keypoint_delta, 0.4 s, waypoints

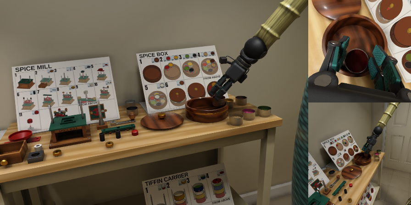R 245 320 1055, -59 78 22, 35 1 94, 53. Camera 426, -2 31 95, 100 7 0

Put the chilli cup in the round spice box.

R503532500501499505497499495
